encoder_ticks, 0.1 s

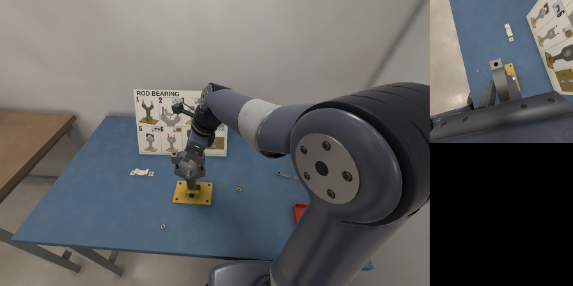R joints -25 17 91 25 63 -73, 416 260 239, 1 42 -91, 100 -3 -1, 26. Torso joints 515. Base. Head 2 45. Camera 22 158 692, 70 3 -71, 4 -100 0
1763,2247,3081,2335,2761,1218,26,515,0,0,2048,2075,2563

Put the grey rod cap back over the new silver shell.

1764,2260,3101,2344,2732,1201,0,515,0,0,2048,2075,2563
